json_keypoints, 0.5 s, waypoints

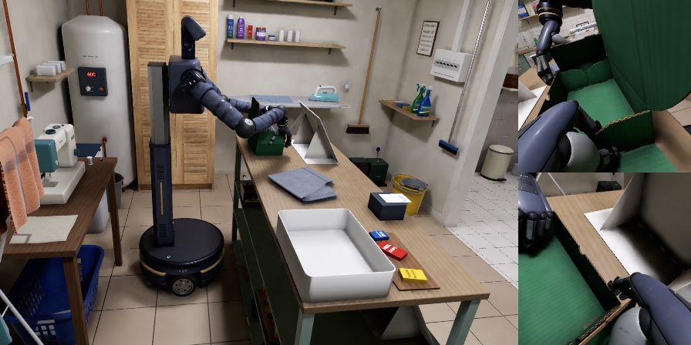R 541 -96 77, -32 8 -94, 83 50 -24, 96, tips 12 -12 123, 22 105 124, 4 106 126, -12 107 122, -28 105 102. L 482 134 20, -38 -21 -90, -9 98 -19, 0, tips 19 -37 125, 21 -51 126, 5 -52 124, -11 -42 116, -28 -49 109. Base. Camera 2 -2078 769, 20 90 -40, 98 -19 7
{"right": {"points": [579.6, -105.7, 190.5, 492.9, -125.6, 91.3, 589.2, -67.4, 63.3], "thumb": [11.9, -12.4, 122.5], "index": [21.7, 105.3, 124.2], "middle": [4.2, 106.4, 125.6], "ring": [-12.3, 106.8, 121.9], "little": [-28.0, 104.7, 102.0]}, "left": {"points": [528.1, 159.2, 127.7, 481.0, 143.5, 18.0, 482.9, 123.9, 21.8], "thumb": [19.2, -37.4, 124.9], "index": [20.6, -50.7, 125.7], "middle": [4.6, -51.6, 123.7], "ring": [-11.3, -42.2, 115.9], "little": [-27.5, -49.2, 109.3]}, "base": [0.0, 0.0, 0.000]}

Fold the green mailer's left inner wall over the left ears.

{"right": {"points": [602.0, -51.8, 193.8, 501.8, -77.4, 109.7, 592.3, -20.4, 64.6], "thumb": [18.0, -11.5, 123.5], "index": [22.8, 104.2, 124.6], "middle": [4.3, 105.7, 125.9], "ring": [-12.3, 106.2, 121.9], "little": [-27.8, 104.6, 102.0]}, "left": {"points": [533.8, 165.8, 101.6, 479.6, 149.5, -4.8, 482.2, 129.4, -1.0], "thumb": [17.8, -60.6, 115.6], "index": [19.4, -39.0, 120.4], "middle": [4.6, -49.6, 123.2], "ring": [-12.8, -47.6, 121.3], "little": [-27.1, -49.5, 109.2]}}
